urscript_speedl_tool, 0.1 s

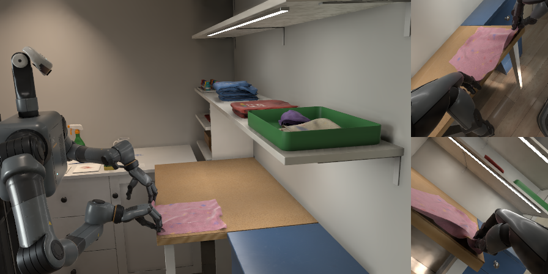R -198 604 1250, 60 79 12, 78 -61 14, 0, tips 15 43 123, 24 50 125, 6 48 124, -13 48 121. L -304 598 1501, -21 98 4, -97 -21 13, 79, tips 17 1 124, 28 -95 125, 6 -95 124, -17 -95 121. Base. Camera 1463, -1 22 98, 100 4 0

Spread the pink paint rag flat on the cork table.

speedl(in_tool([0.002, -0.018, -0.008, -0.09, -0.01, -0.01]), a=5) # right
rq_move(255) # right
set_thumb([0.000, 0.000, 0.000]) # right
set_index([0.000, 0.000, 0.000]) # right
set_middle([0.000, 0.000, 0.000]) # right
set_ring([0.000, 0.000, 0.000]) # right
speedl(in_tool([0.000, 0.000, 0.000, 0.00, 0.00, 0.00]), a=5) # left
rq_move(44) # left
set_thumb([0.000, 0.000, 0.000]) # left
set_index([0.000, 0.000, 0.000]) # left
set_middle([0.000, 0.000, 0.000]) # left
set_ring([0.000, 0.000, 0.000]) # left
set_base([0.000, 0.000, 0.00])
